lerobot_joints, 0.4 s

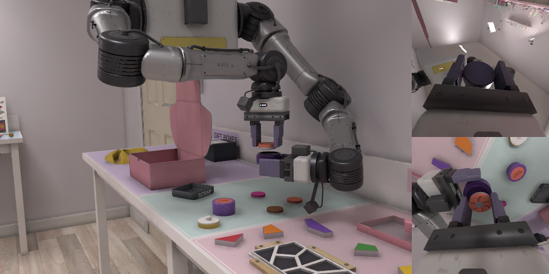R joints 70 13 -92 103 69 -88 -40, 418 33 1015, 0 0 -100, -76 -64 0, 41. L joints 45 15 -70 53 136 -104 -111, 425 34 960, -79 -61 0, 61 -79 0, 58. Torso joints 564. Base. Camera 1272 -516 1165, -90 41 -13, 42 91 -3
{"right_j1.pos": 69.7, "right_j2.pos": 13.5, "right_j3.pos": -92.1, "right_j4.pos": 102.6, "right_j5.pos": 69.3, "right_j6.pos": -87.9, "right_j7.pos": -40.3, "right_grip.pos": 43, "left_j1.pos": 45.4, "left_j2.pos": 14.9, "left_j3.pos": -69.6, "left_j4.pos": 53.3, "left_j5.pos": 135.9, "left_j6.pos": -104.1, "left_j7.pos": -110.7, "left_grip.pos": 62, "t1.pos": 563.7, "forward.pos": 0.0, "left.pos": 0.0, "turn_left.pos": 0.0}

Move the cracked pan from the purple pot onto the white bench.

{"right_j1.pos": 65.5, "right_j2.pos": 12.7, "right_j3.pos": -92.6, "right_j4.pos": 114.1, "right_j5.pos": 64.8, "right_j6.pos": -92.7, "right_j7.pos": -14.2, "right_grip.pos": 41, "left_j1.pos": 45.4, "left_j2.pos": 14.9, "left_j3.pos": -69.6, "left_j4.pos": 53.4, "left_j5.pos": 135.9, "left_j6.pos": -104.1, "left_j7.pos": -110.7, "left_grip.pos": 51, "t1.pos": 563.6, "forward.pos": -0.2, "left.pos": 0.0, "turn_left.pos": 0.0}
